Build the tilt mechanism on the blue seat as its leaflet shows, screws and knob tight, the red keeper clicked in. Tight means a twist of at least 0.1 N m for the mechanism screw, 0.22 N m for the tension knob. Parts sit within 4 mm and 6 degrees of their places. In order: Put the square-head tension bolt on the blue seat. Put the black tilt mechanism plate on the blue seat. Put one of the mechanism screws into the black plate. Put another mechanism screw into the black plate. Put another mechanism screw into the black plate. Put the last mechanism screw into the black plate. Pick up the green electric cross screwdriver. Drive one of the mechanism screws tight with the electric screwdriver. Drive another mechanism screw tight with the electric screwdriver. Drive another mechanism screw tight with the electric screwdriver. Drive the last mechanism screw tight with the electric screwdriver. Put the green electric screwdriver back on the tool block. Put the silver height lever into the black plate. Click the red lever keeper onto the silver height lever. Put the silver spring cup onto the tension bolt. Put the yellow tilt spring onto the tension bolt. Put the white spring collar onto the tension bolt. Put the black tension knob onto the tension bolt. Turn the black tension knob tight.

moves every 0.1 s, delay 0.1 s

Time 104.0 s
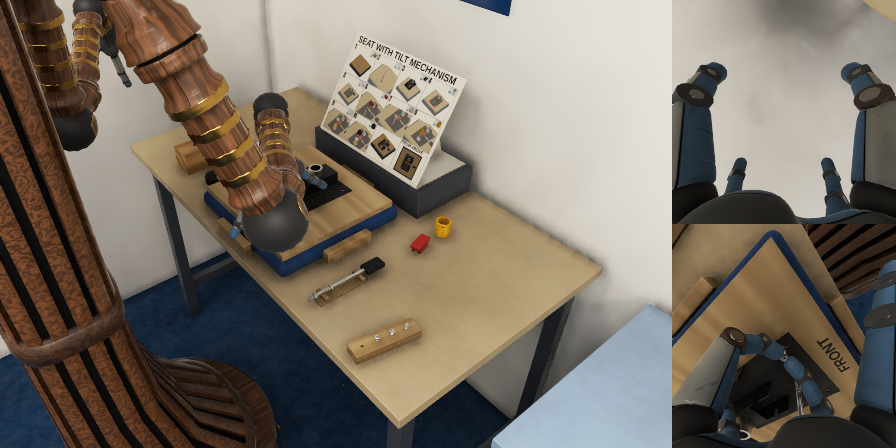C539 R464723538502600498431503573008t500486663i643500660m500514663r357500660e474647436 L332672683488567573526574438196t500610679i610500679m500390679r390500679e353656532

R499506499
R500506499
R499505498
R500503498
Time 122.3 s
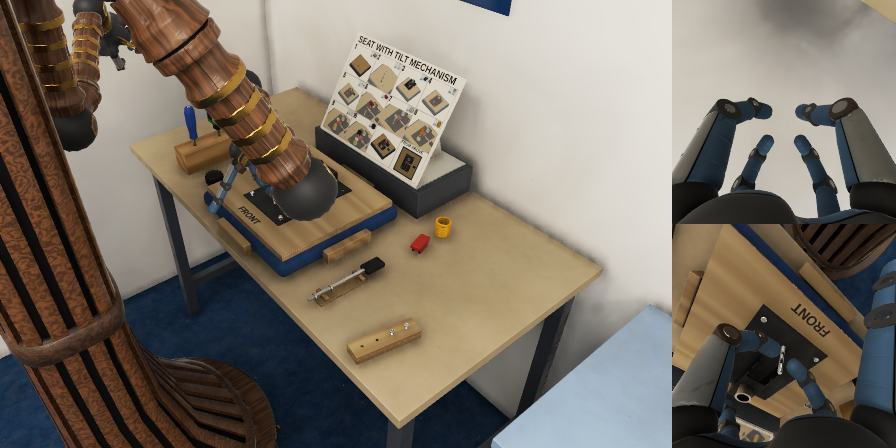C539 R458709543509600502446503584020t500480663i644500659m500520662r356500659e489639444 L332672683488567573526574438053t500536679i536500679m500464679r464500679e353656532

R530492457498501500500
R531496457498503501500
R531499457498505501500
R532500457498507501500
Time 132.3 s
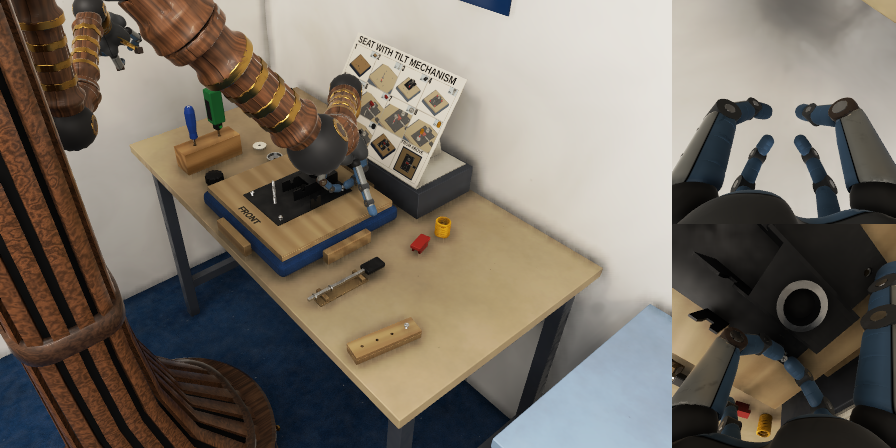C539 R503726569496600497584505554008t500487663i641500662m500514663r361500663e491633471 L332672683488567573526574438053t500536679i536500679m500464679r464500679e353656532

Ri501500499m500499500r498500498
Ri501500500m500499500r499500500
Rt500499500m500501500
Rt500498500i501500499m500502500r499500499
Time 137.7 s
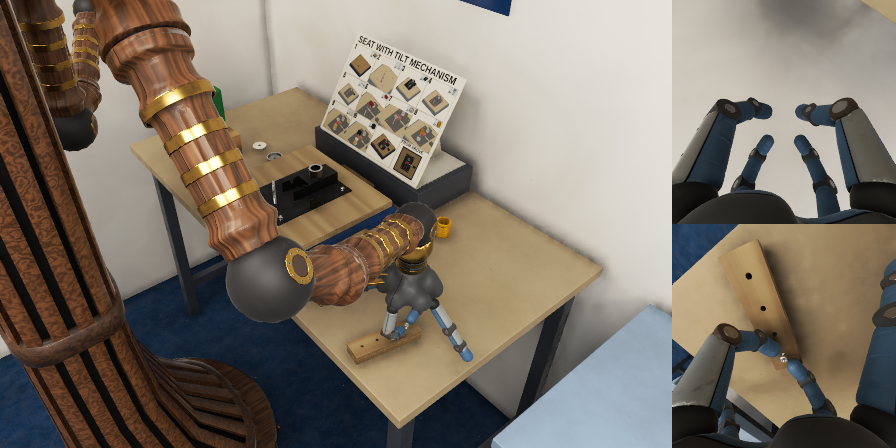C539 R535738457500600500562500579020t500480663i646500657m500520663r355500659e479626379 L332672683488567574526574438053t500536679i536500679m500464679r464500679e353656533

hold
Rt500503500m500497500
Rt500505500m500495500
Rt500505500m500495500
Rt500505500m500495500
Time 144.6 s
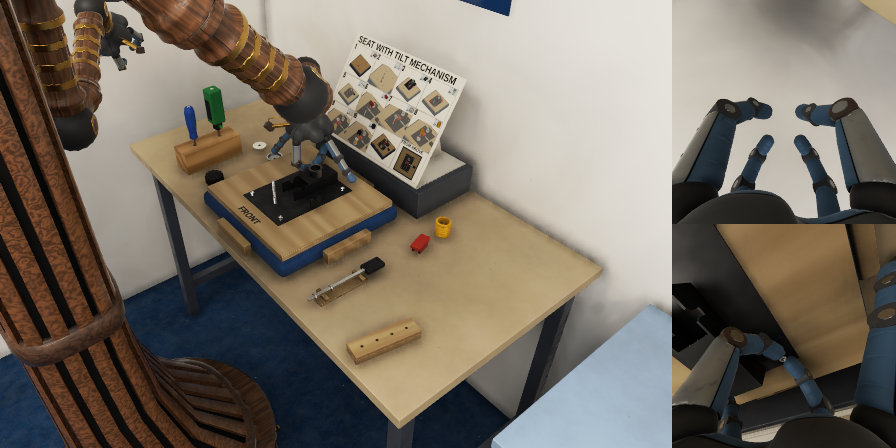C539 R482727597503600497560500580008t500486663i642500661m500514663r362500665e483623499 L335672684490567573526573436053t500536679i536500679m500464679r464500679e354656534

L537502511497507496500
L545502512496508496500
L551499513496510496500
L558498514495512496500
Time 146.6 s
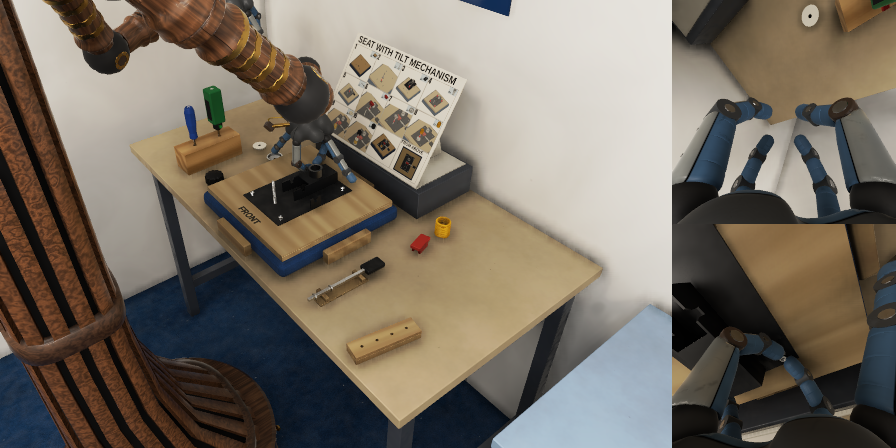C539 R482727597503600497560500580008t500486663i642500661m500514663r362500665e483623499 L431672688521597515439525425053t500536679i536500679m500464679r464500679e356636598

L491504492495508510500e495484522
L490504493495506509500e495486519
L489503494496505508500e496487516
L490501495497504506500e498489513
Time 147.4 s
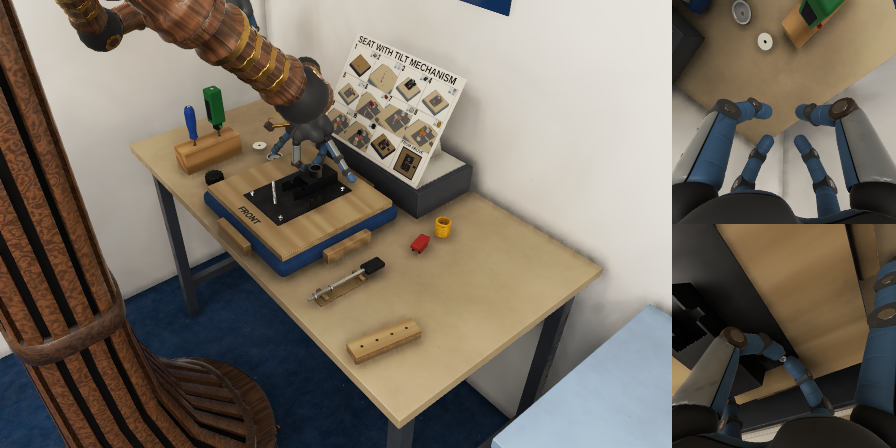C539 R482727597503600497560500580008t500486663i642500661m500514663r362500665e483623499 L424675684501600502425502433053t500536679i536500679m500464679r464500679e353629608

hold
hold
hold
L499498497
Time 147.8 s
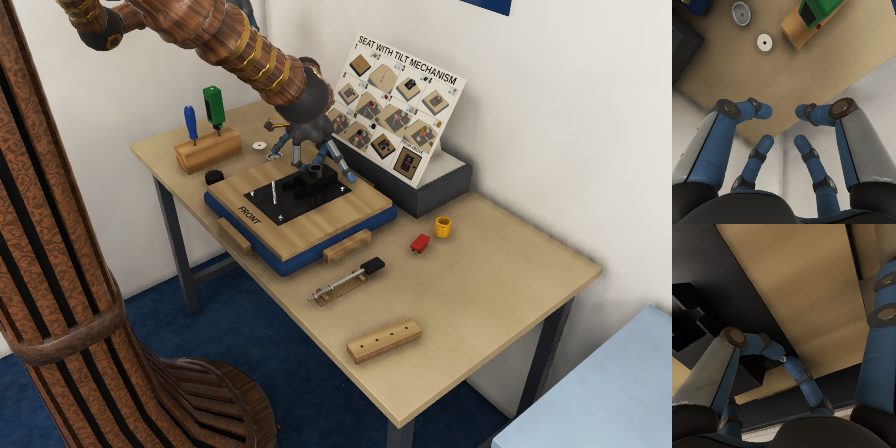C539 R482727597503600497560500580008t500486663i642500661m500514663r362500665e483623499 L424675684501600502425502433053t500536679i536500679m500464679r464500679e353629608

L500497497
hold
hold
hold
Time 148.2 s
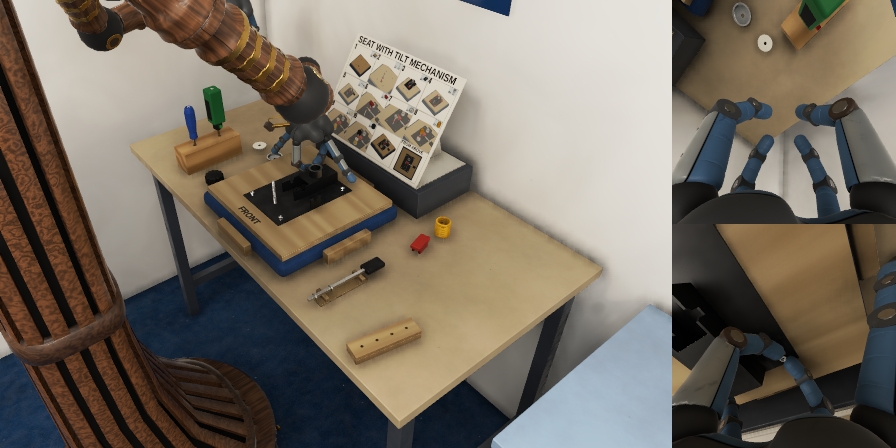C539 R482727597503600497560500580008t500486663i642500661m500514663r362500665e483623499 L424675683501600502425502433053t500536679i536500679m500464679r464500679e353629608

Rr497500498 L494499486500501500500
Rm500499500r499500500 L489499472
Rt500499500m500501500 L484499460500501501500
Rt500498500m500502500r501500501 L481499454499501501500
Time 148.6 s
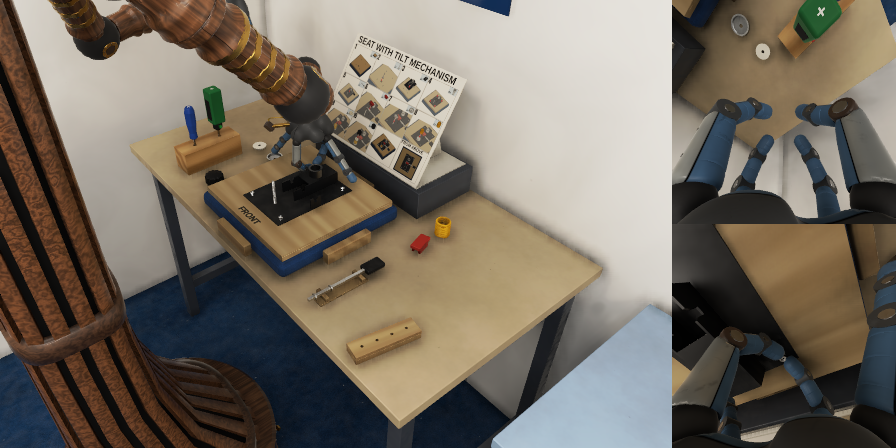C539 R482727597503600497560500580008t500486663i642500661m500514663r362500664e483623499 L420675673501600502425502434053t500536679i536500679m500464679r463500679e349635599

Rt500497500m500503500 L483500456499501501500e490519470
Rt500497500m500504500 L485500463499501501500e486511480
R500498499t500495500i502500498m500505500r496500497 L487500467e477502490
R500490499i503500497r494500495 L486500465498501501500e468497495
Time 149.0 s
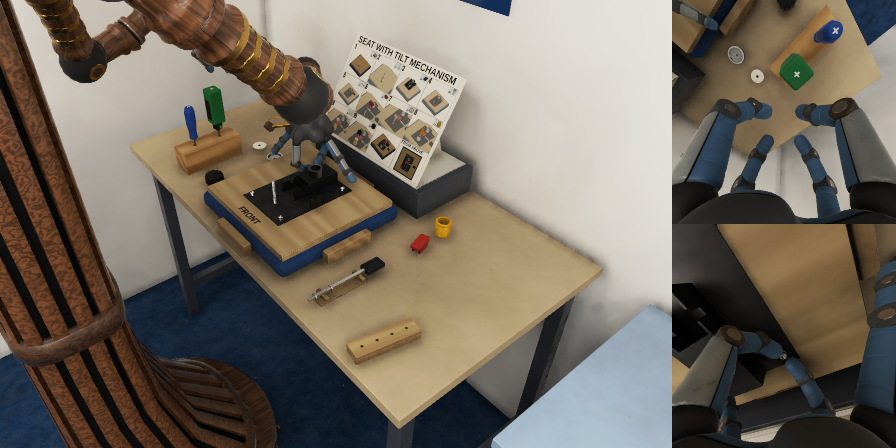C539 R482726597503600497560500580017t500482663i642500661m500518663r361500664e483623499 L413675657501600502424502435053t500536679i536500679m500464679r464500679e342641587

R499481498500501500500t500498500r494500495 L483500462e465496495
R500472494501502499500i503500498r495500495 L485503465498501501500e469497494
R502461488503503499500r497500497 L490510475e477495497
R507463479504505499500r497500497 L495512485e485495501
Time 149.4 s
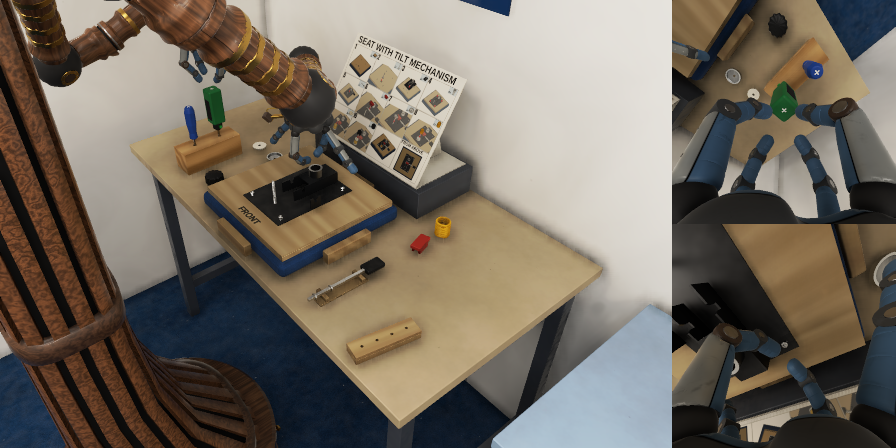C539 R482715595504600500562498578021t500480663i646500657m500520663r358500661e488624492 L408677643500600502423501436053t500536679i536500679m500464679r464500679e329641583

R513478466503506499500r497500497e507520457 L498507493e493496504
R516492456503506499500e500525450 Le499498504
R516497454503506499500
R515499455503505499500r497500497
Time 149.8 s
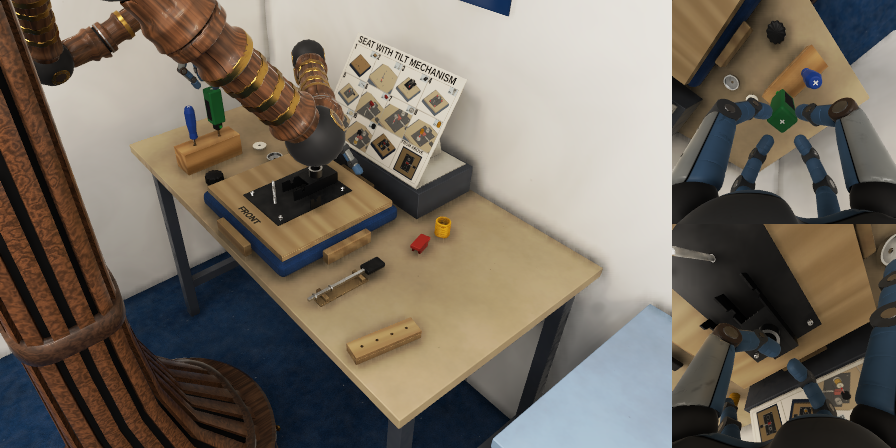C539 R489708579506600505569492572021t500480663i646500658m500520663r359500662e489634470 L407679642500600500423500436053t500536679i536500679m500464679r464500679e327640583

R514500457503505498500r497500497e480524455
R515500458503505498500r497500497e464528459
R513501460502505498500r497500497e451529466
R512501464502505498500r497500497e448524476
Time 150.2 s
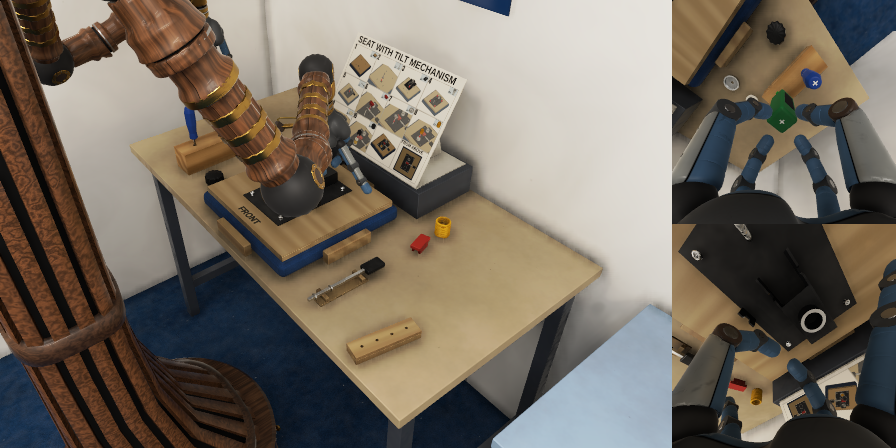C539 R496708561508599511574487566021t500480663i646500658m500520663r362500664e474647450 L407679642500600500423500436053t500536679i536500679m500464679r464500679e327640583

R510501468502505498500e448519484
R511501470502505497500r495500496e444516492
R510501471501504497500e439514500
R509500472501504497500r495500496e437509508
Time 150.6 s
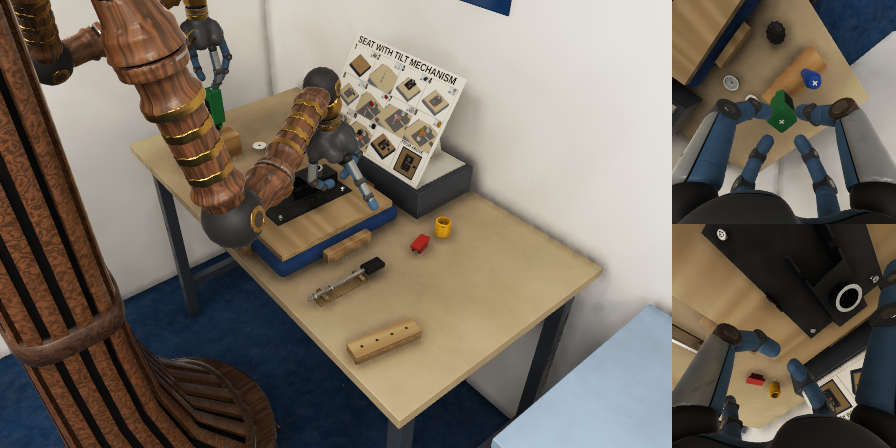C539 R501708549511598514577482561021t500480663i646500658m500520663r360500663e448654446 L407679642500600500423500436053t500536679i536500679m500464679r464500679e327640583

R509500472501504497500r495500496e440504513
R509501471501504497500r496500496e447500514
R510501466502505497500e449497514
R514501459502507496500r496500496e450494513
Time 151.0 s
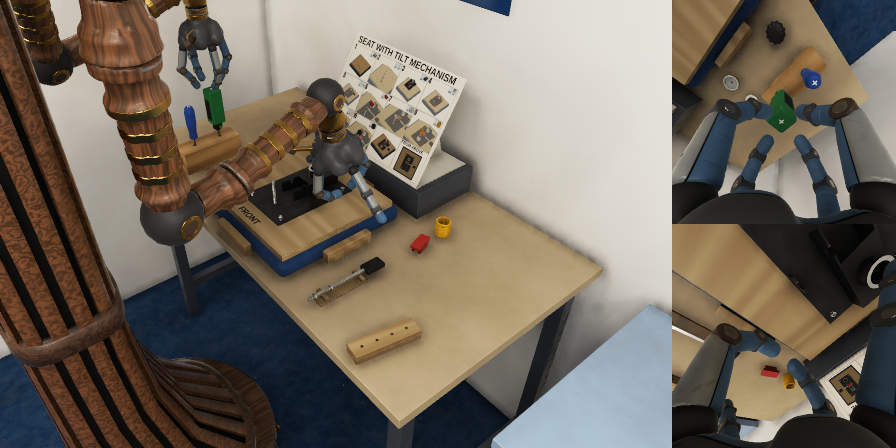C539 R506708537515597517580478555021t500480663i646500658m500520663r358500661e422655452 L407679642500600500423500436053t500536679i536500679m500464679r464500679e327640583

R516501453502508496500e456493511
R517501449502508495500e462492509
R517502446502508494500 L500499498
R517502446502508494500
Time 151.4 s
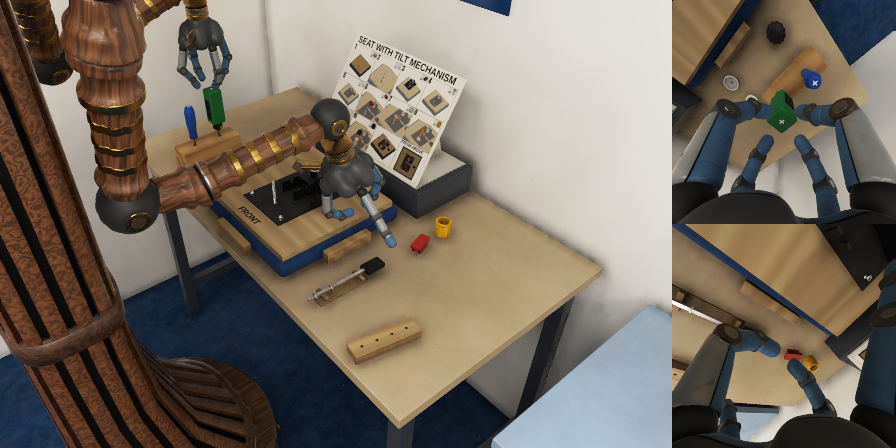C539 R514708516524595520584470544021t500480663i646500658m500520663r358500661e404651456 L407679642500600500423500436053t500536679i536500679m500464679r464500679e327640583

R518501447502509494500e480494506
R518501447501509494500e481492516
R518501448500509493500e484491523
R517501448500509493500e490493517
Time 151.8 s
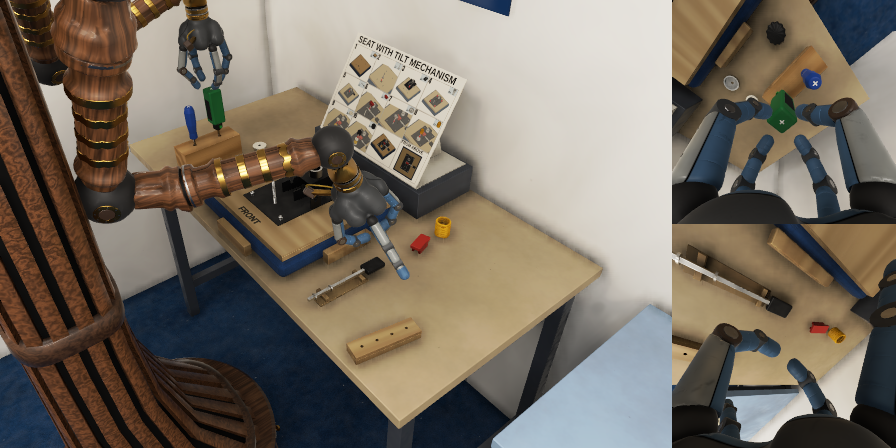C539 R523708493535592519586461532021t500480663i646500658m500520663r357500661e396648462 L407679642500600500423500436053t500536679i536500679m500464679r464500679e327640583

R517500448500509493500e495496508
R518501448499509493500e499498503
R518501448499509493500e502500501
R518500448498509493500e504501500
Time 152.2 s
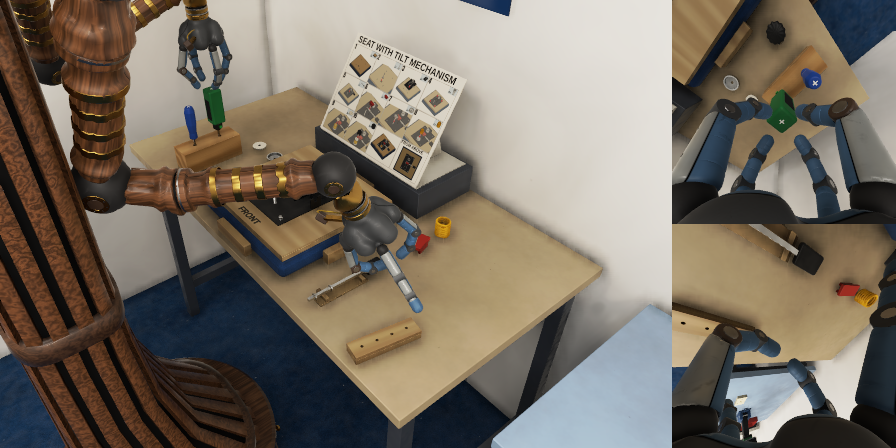C539 R531708471546588514585452521021t500480663i646500658m500520663r357500661e395647463 L407679642500600500423500436053t500536679i536500679m500464679r464500679e327640583

R517500449498509493500e505502500
R517501450498509494500e508503499
R518501450497509494500e510504498
R518500449497509494500e512504496
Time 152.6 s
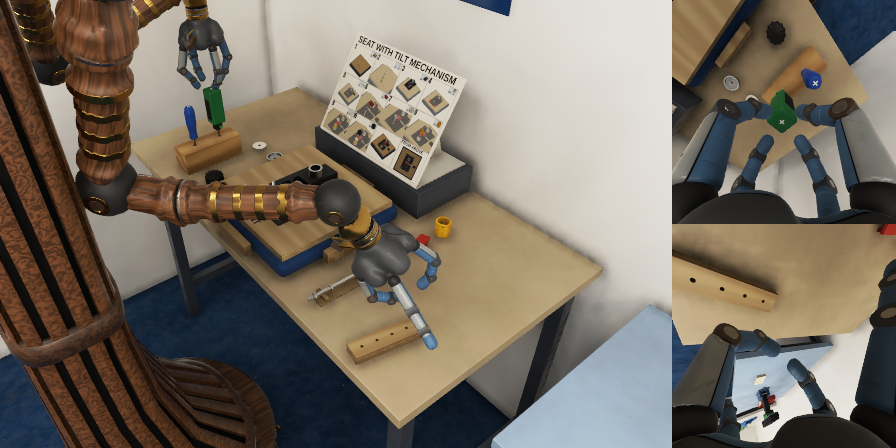C539 R540708449555583504583445511021t500480663i646500658m500520663r357500661e398648463 L407679642500600500423500436053t500536679i536500679m500464679r464500679e327640583

R518499448497509494500e513505495
R518500449496508494500e514505494
R518500449496508494500e516506493
R518500450497508495500e518506492
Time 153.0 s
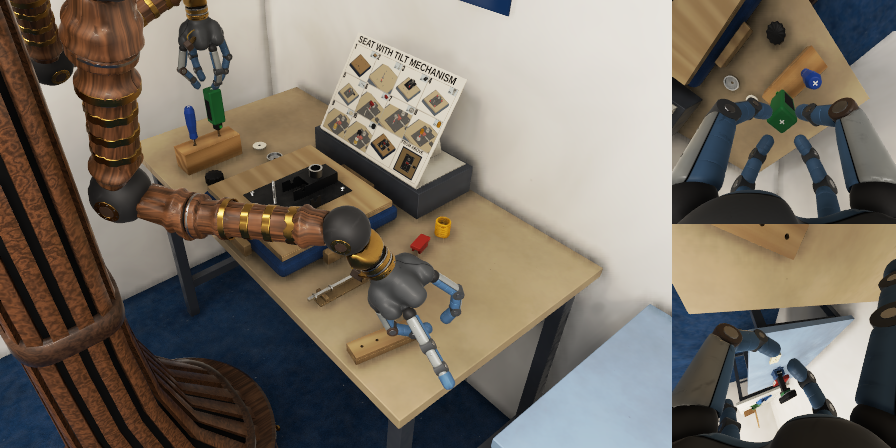C539 R549708427562578493578438504021t500480663i646500658m500520663r357500661e405651460 L407679642500600500423500436053t500536679i536500679m500464679r464500679e327640583

R518500450497508495500
R518500449496508495500
R518500450496508495500
R518500449497508496500
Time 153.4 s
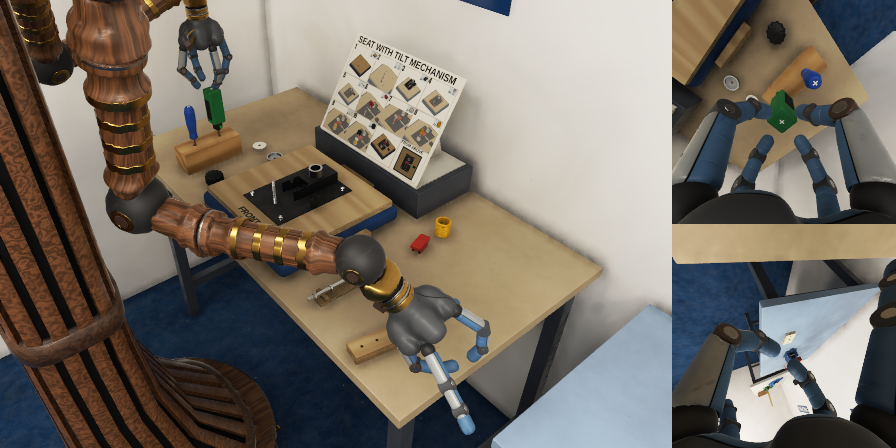C539 R557708404566573482574432498021t500480663i646500658m500520663r357500661e414653455 L407679642500600500423500436053t500536679i536500679m500464679r464500679e327640583

R518501450497507496500
R518501451497507496500
R516500456497506497500
R512500465498504498500
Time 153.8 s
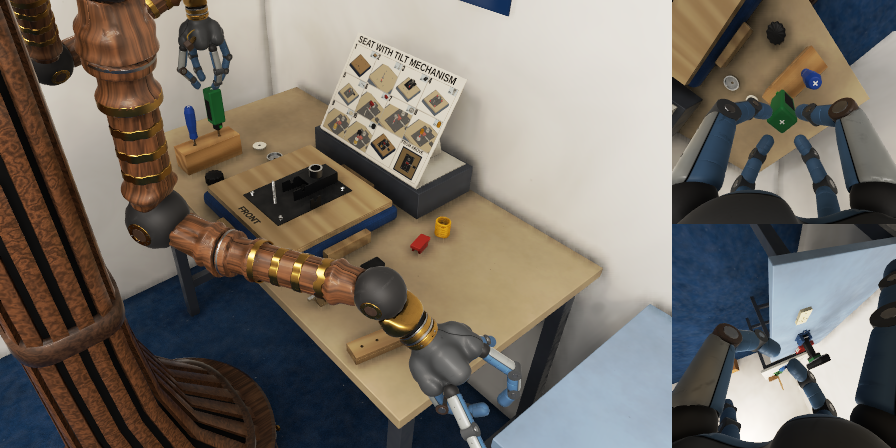C539 R566708383568568472569428494021t500480663i646500658m500520663r357500661e424655447 L407679642500600500423500436053t500536679i536500679m500464679r464500679e327640583

R507500477499503499500
R503499490499502499500
hold
hold
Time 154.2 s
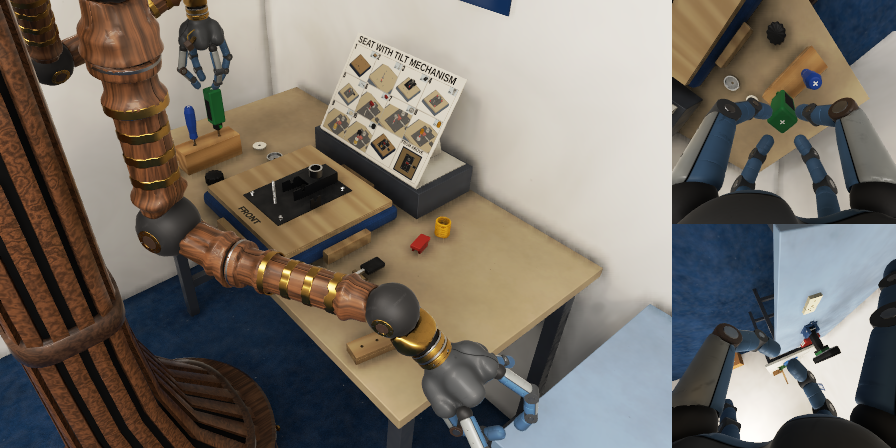C539 R568708377568567469568427493021t500480663i646500658m500520663r357500661e427656445 L407679642500600500423500436053t500536679i536500679m500464679r464500679e327640583

hold
hold
L499500499
hold
hold
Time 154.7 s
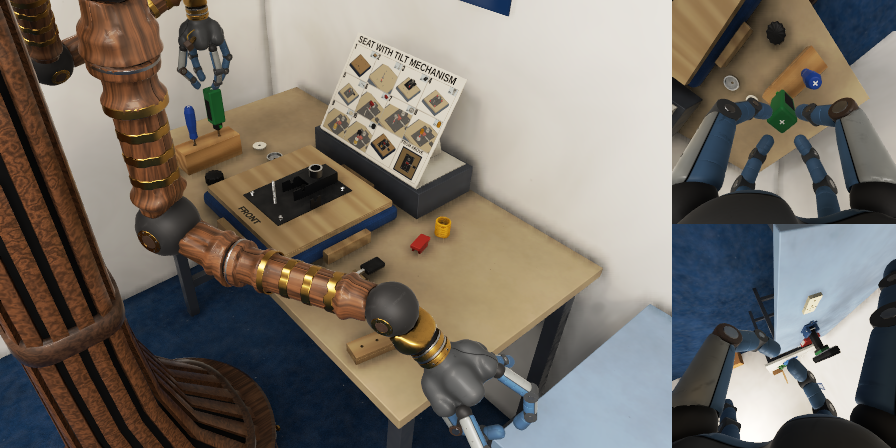C539 R568708377568567469568427493021t500480663i646500658m500520663r357500661e427656445 L407679642500600500423500436053t500536679i536500679m500464679r464500679e327640583

hold
L501509501500501499500e495496505
L503520502e489491509
L502526501e484488512
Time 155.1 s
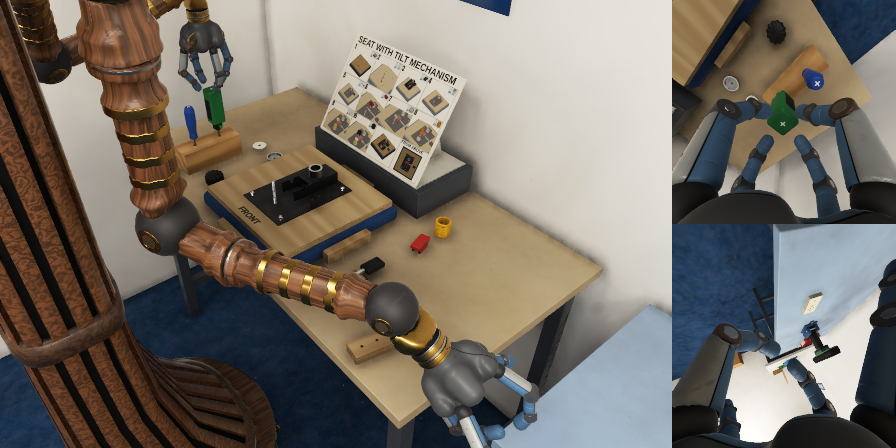C539 R568708377568567469568427493021t500480663i646500658m500520663r357500661e427656445 L408684642500600500422500437053t500536679i536500679m500464679r464500679e324638585

L500526500500500499500e483486513
L499521499e487489510
L499514499e492493507
L499507499e497497503
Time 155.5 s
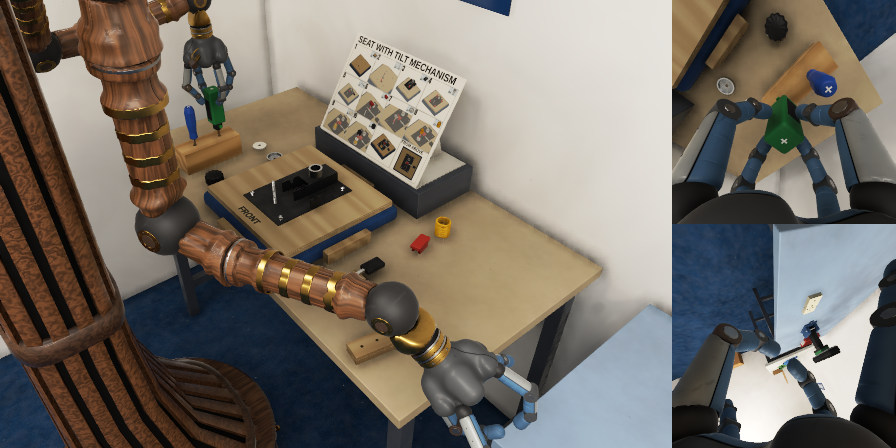C539 R568708378568567469568427493021t500480663i646500658m500520663r357500661e427656445 L408694643501600500422500437053t500536679i536500679m500464679r464500679e319634589

hold
L500499498
hold
hold
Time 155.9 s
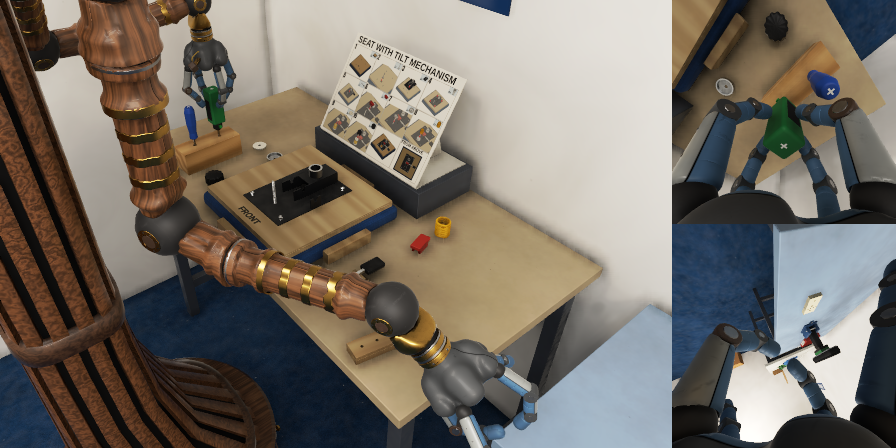C539 R568708378568567469568427493021t500480663i646500658m500520663r357500661e427656445 L408694643501600500422501437053t500536679i536500679m500464679r464500679e318633589

hold
Lt500495500i495500500m500505500r505500500
hold
Lt500495500i495500500m500505500r505500500
Lt500495500i494500500m500506500r506500500
Lt500495500i495500500m500506500r506500500
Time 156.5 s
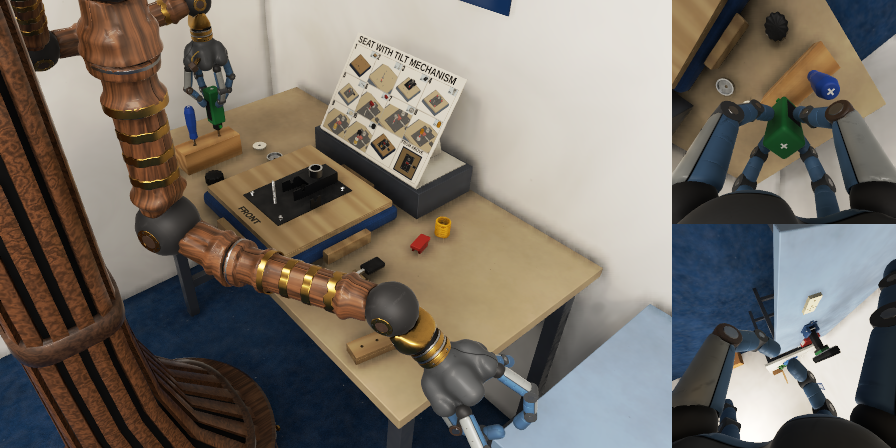C539 R568708378568567469568427493021t500480663i646500658m500520663r357500661e427656445 L408694643501600500422501437043t500531679i532500679m500468679r468500679e318633589

Lt500495500i494500500m500506500r506500500
Lt500495498i493500497m500508497r507500497
Lt500486492i479500488m500522488r521500488
Lt500477486i467500479m500534479r533500479
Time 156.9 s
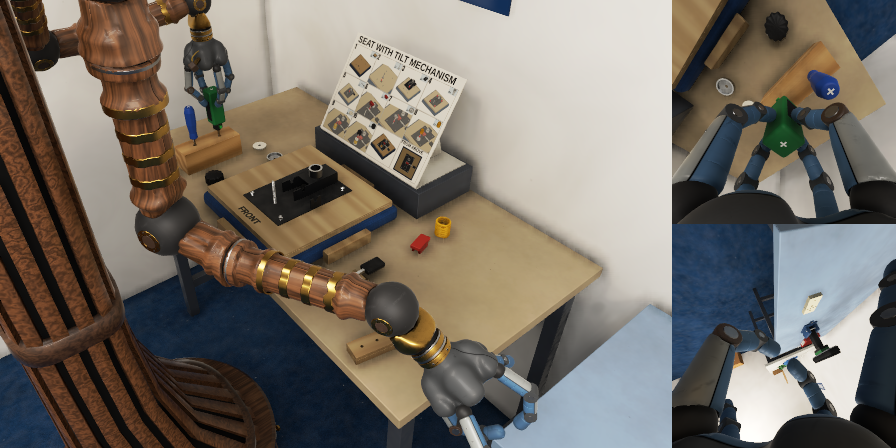C539 R568708377568567469568427493021t500480663i646500658m500520663r357500661e427656445 L408694643501600500422501437037t500528679i528500679m500471680r472500679e318633589

Lt500474485i464500477m500537476r537500476
Lt500475485r536500477
Lt500481489i472500483m500530482r529500483
Lt500483491i475500486m500526485r526500486
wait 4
L500497499
hold
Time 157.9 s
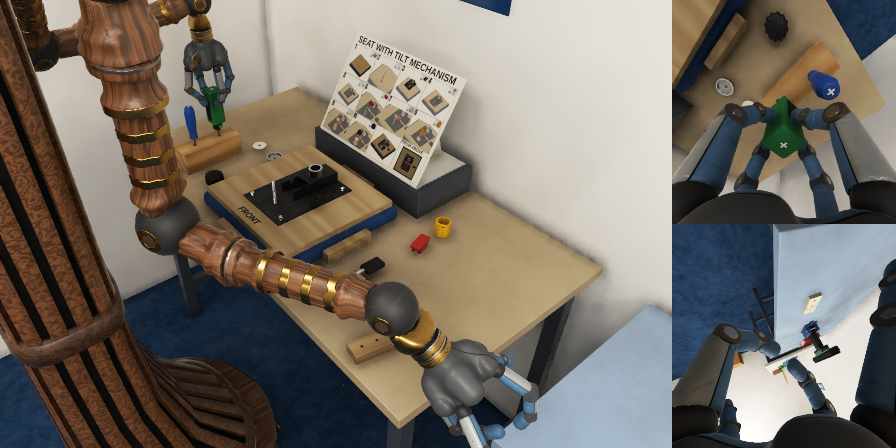C539 R568708378568567469568427493021t500480663i646500658m500520663r357500661e427656445 L408694643501600500422501437036t500527678i527500678m500472679r472500679e318633589

hold
hold
L499488499e495490512
L499477499e490481522
L499472499t500480489i471500483m499530482r529500483e489477525
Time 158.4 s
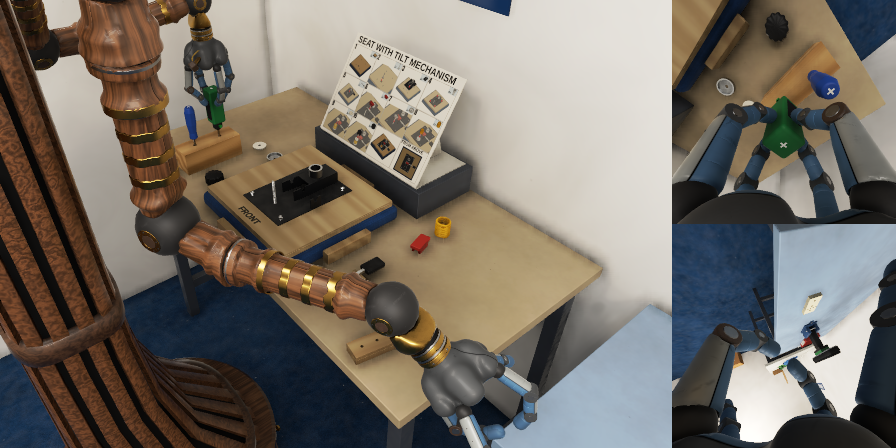C539 R568708378568567469568427493021t500480663i646500658m500520663r357500661e427656445 L408691643501600500422501437036t500527678i527500678m500472679r472500679e316629594

L500470499t500478487i468500480m499533479r533500480e490476525
L499470499t500475486i465500478m499536477r536500477e491474525
L500470498e491472526
L501466496e491467529
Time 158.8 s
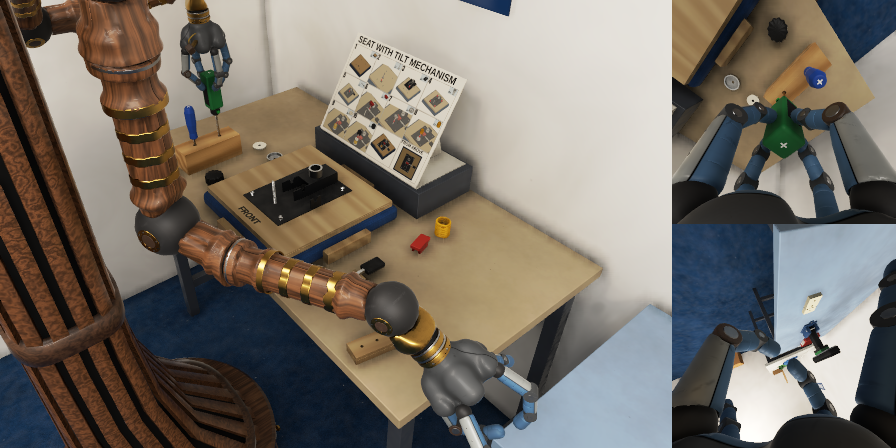C539 R568708378568567469568427493021t500480663i646500658m500520663r357500661e427656445 L408679643501600500422501437035t500527678i527500678m500472679r472500679e311618604

L503461492m500536477e492460532
L509462479e495455534
L514469465e503465528
L518483454e512490515
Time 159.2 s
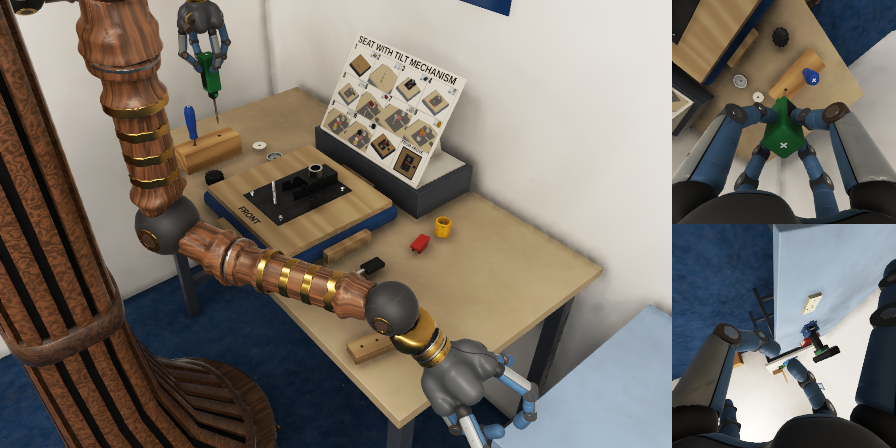C539 R568708378568567469568427493021t500480663i646500658m500520663r357500661e427655445 L411664637501600501422501437035t500527678i527500678m500472679r472500679e309601618

L520496450e517498511
L521503449e521497513
L521505449e525504508
L521506449e528515502
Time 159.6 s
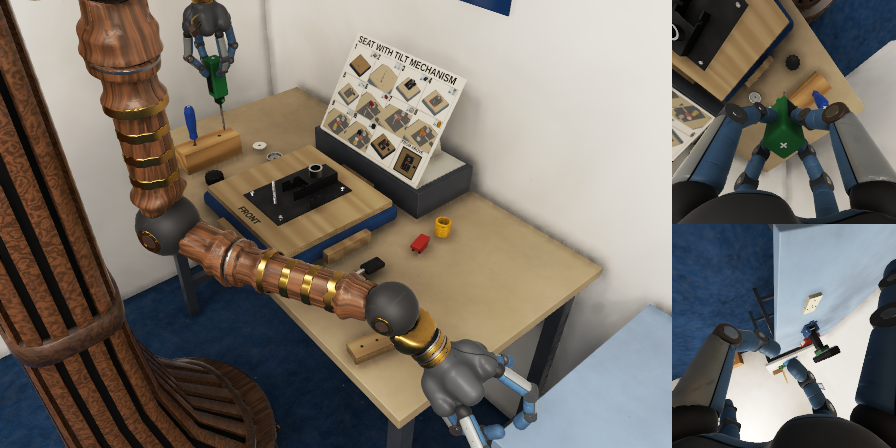C539 R568708377568567469568427493021t500480663i646500658m500520663r357500661e427656445 L420663616501600501422501437035t500527678i527500678m500472679r472500679e318602622

L520506449e530519499
L520505449e534510506
L521505450499500500500e538502511
L521505450e540508505
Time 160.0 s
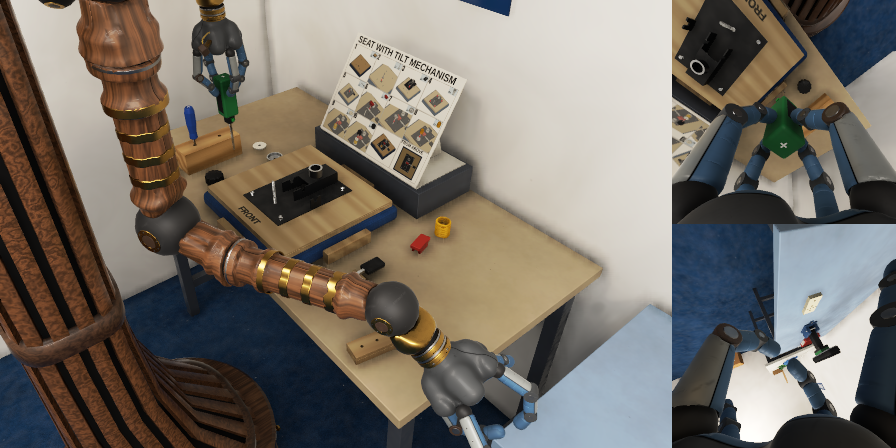C539 R568708377568567469568427493021t500480663i646500658m500520663r357500661e427656445 L430666594501600501422501437035t500527678i527500678m500472679r472500679e333606624

L521505450e543507504
L520505450e546502506
L518506454e543508498
L512511468e527513492
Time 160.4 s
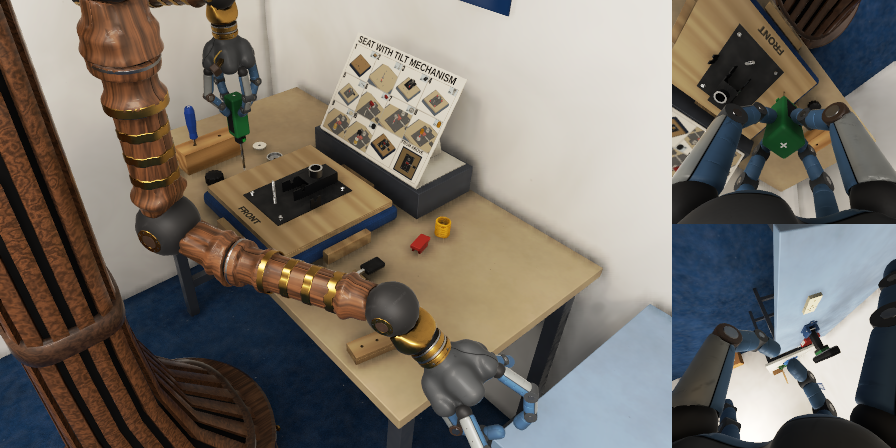C539 R568708377568567469568427493021t500480663i646500658m500520663r357500661e427655445 L439669572500600500422500437035t500527678i527500678m500472679r472500679e353610625

L506514482e511510493
L501509494
L499502499499501499500
hold
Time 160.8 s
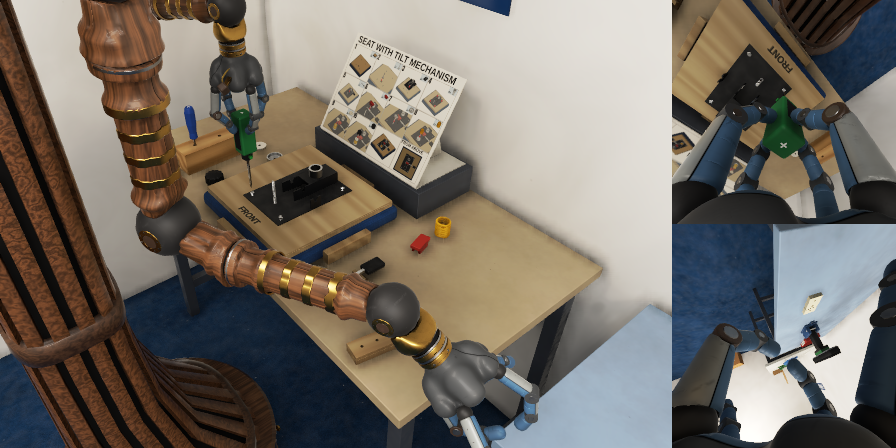C539 R568708377568567469568427493021t500480663i646500658m500520663r357500661e427655445 L442674565500600500422500437035t500527678i527500678m500472679r472500679e356612623

hold
L499498499
hold
L499501499
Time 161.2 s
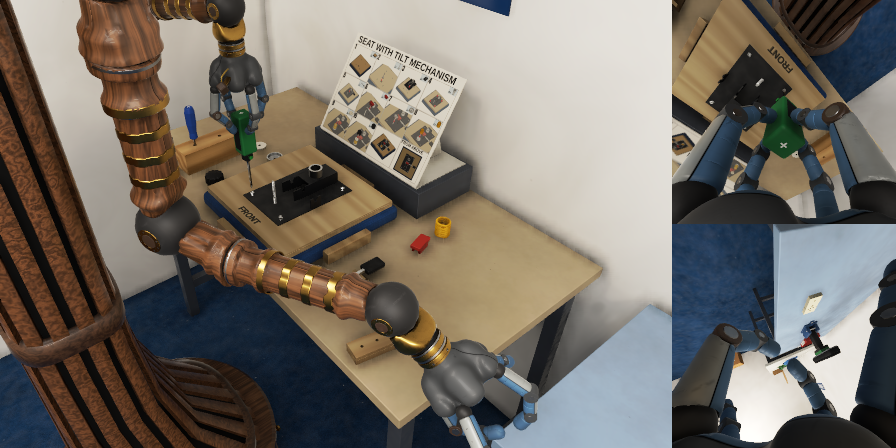C539 R568708377568567469568427493021t500480663i646500658m500520663r357500661e427655445 L442674566501600499422500437035t500527678i527500678m500472679r472500679e355612623

L500506499500500501500
L500508499
L500507499
L499505500
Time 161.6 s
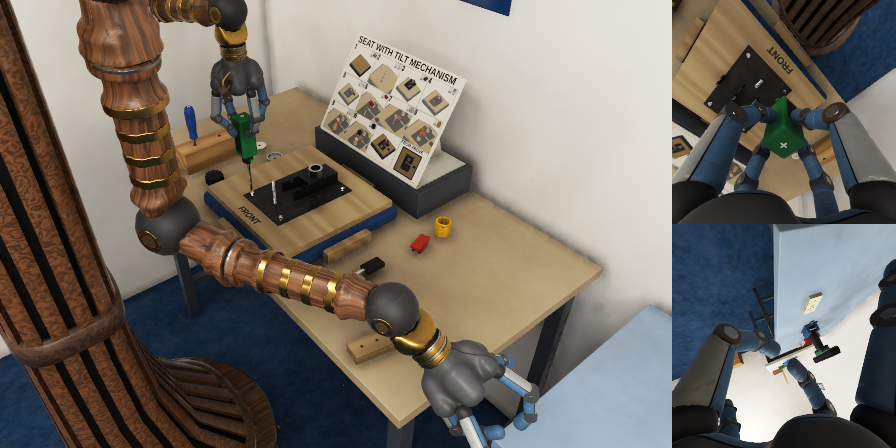C539 R568708377568567469568427493021t500480663i646500658m500520663r357500661e427655445 L443677565500600499422499437035t500527678i527500678m500472679r472500679e356613622

L499505500
L499505500
L499505500
L499505500
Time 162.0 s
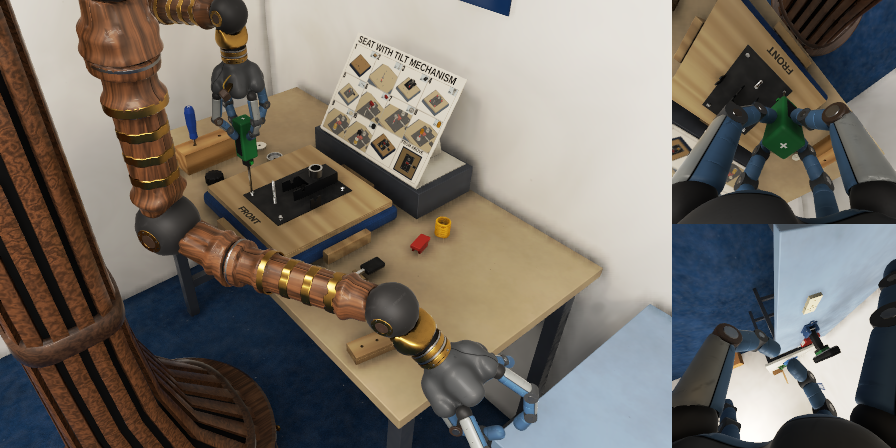C539 R568708377568567469568427493021t500480663i646500658m500520663r357500661e427655445 L443678565500600499422499437035t500527678i527500678m500472679r472500678e355613622

hold
L499505500
hold
hold
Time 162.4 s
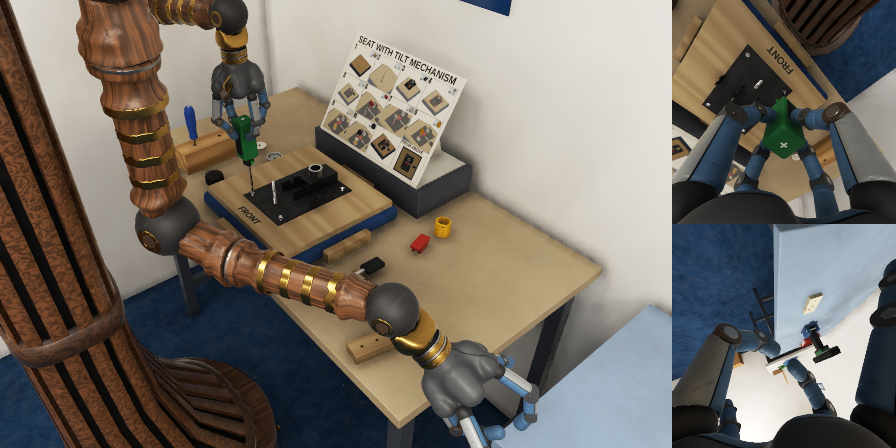C539 R568708377568567469568427493021t500480663i646500658m500520663r357500661e427655445 L443678565500600499422500437035t500527678i527500678m500472678r473500678e355613622

hold
L499505500
hold
hold
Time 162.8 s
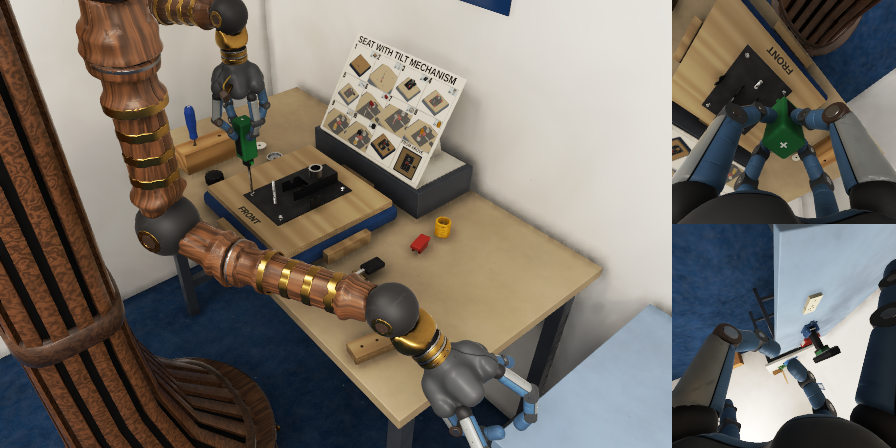C539 R568708377568567469568427493021t500480663i646500658m500520663r357500661e427655445 L443678565500600499422500437035t500527678i527500678m500472678r473500678e355614622

hold
hold
hold
L499504500
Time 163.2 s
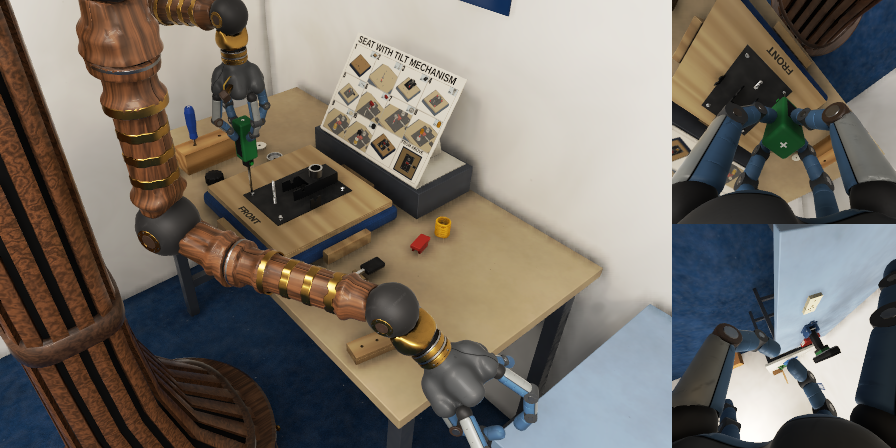C539 R568708377568567469568427493021t500480663i646500658m500520663r357500661e427655445 L443678565500600499422500437035t500527678i527500678m500472678r473500678e355614622

hold
hold
hold
hold
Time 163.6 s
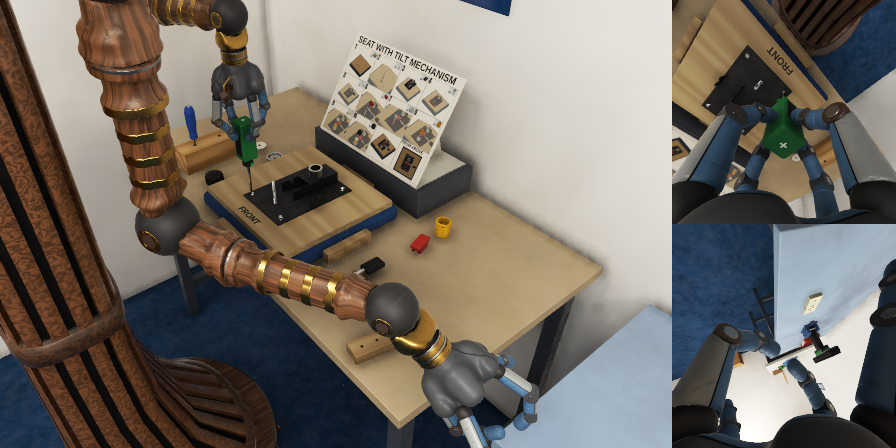C539 R568708377568567469568427493021t500480663i646500658m500520663r357500661e427655445 L443678565500600499422499437035t500527678i527500678m500472678r473500678e355614622

L499504500
Lt500475485m498536477r535500478
hold
hold
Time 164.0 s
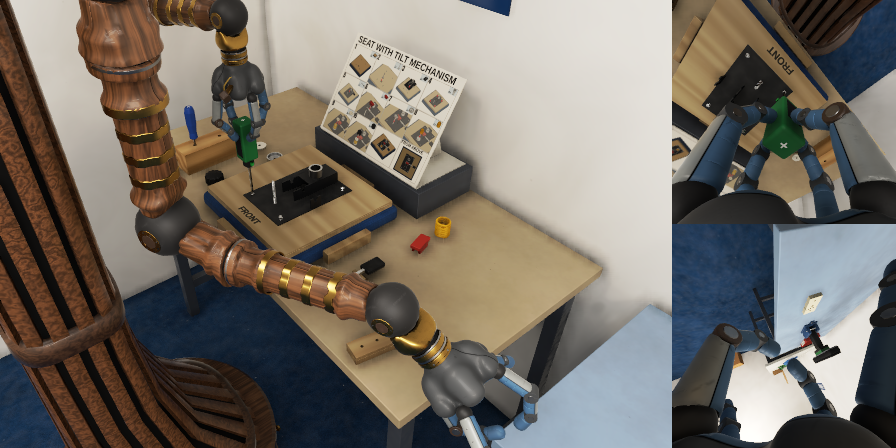C539 R568708377568567469568427493021t500480663i646500658m500520663r357500661e427655445 L443679565500600499422499437035t500527678i527500678m500472678r472500678e355614622

hold
hold
hold
hold
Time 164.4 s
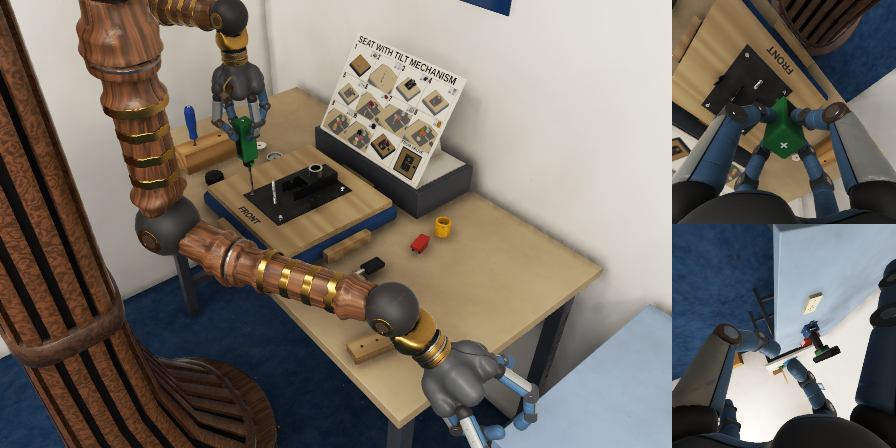C539 R568708377568567469568427493021t500480663i646500658m500520663r357500661e427655445 L443679565500600499422500437035t500527678i527500678m500472678r472500678e355614622

hold
hold
hold
L499503500
